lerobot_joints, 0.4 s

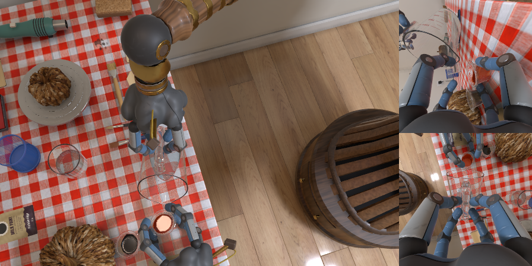R joints 37 86 -72 71 94 -90 92, 857 -203 195, 9 33 -94, 53 -81 -24, 26, tips 0 -23 177, 23 3 177, 2 22 177, -21 -2 176. L joints 26 85 -115 63 7 35 121, 904 -42 57, 26 -90 -34, -75 3 -66, 71, tips 0 45 179, 45 0 178, 0 -45 177, -48 -1 178. Torso joints 162. Camera 850 26 970, -11 -28 -96, -96 29 2
{"right_j1.pos": 36.6, "right_j2.pos": 86.2, "right_j3.pos": -72.2, "right_j4.pos": 70.7, "right_j5.pos": 93.5, "right_j6.pos": -89.9, "right_j7.pos": 92.5, "right_grip.pos": 13, "right_thumb_x.pos": 0.0, "right_thumb_y.pos": -23.4, "right_thumb_z.pos": 176.8, "right_index_x.pos": 22.6, "right_index_y.pos": 3.3, "right_index_z.pos": 177.1, "right_middle_x.pos": 1.6, "right_middle_y.pos": 22.5, "right_middle_z.pos": 176.8, "right_ring_x.pos": -21.5, "right_ring_y.pos": -2.2, "right_ring_z.pos": 176.4, "left_j1.pos": 26.2, "left_j2.pos": 85.0, "left_j3.pos": -114.7, "left_j4.pos": 62.9, "left_j5.pos": 6.8, "left_j6.pos": 34.9, "left_j7.pos": 120.8, "left_grip.pos": 36, "left_thumb_x.pos": 0.0, "left_thumb_y.pos": 45.5, "left_thumb_z.pos": 178.7, "left_index_x.pos": 44.7, "left_index_y.pos": 0.0, "left_index_z.pos": 178.4, "left_middle_x.pos": 0.0, "left_middle_y.pos": -45.3, "left_middle_z.pos": 177.5, "left_ring_x.pos": -48.3, "left_ring_y.pos": -1.0, "left_ring_z.pos": 178.5, "t1.pos": 161.9}

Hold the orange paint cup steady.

{"right_j1.pos": 36.7, "right_j2.pos": 86.1, "right_j3.pos": -72.1, "right_j4.pos": 70.7, "right_j5.pos": 93.5, "right_j6.pos": -89.8, "right_j7.pos": 92.4, "right_grip.pos": 6, "right_thumb_x.pos": 2.0, "right_thumb_y.pos": -5.9, "right_thumb_z.pos": 166.4, "right_index_x.pos": 0.8, "right_index_y.pos": -13.1, "right_index_z.pos": 163.2, "right_middle_x.pos": -13.0, "right_middle_y.pos": 2.9, "right_middle_z.pos": 165.2, "right_ring_x.pos": -4.1, "right_ring_y.pos": 13.2, "right_ring_z.pos": 166.0, "left_j1.pos": 26.1, "left_j2.pos": 85.0, "left_j3.pos": -114.7, "left_j4.pos": 62.8, "left_j5.pos": 6.8, "left_j6.pos": 34.9, "left_j7.pos": 120.8, "left_grip.pos": 36, "left_thumb_x.pos": 0.0, "left_thumb_y.pos": 43.5, "left_thumb_z.pos": 177.8, "left_index_x.pos": 44.6, "left_index_y.pos": 0.0, "left_index_z.pos": 178.5, "left_middle_x.pos": 0.0, "left_middle_y.pos": -45.3, "left_middle_z.pos": 177.4, "left_ring_x.pos": -45.4, "left_ring_y.pos": 0.4, "left_ring_z.pos": 177.8, "t1.pos": 162.0}
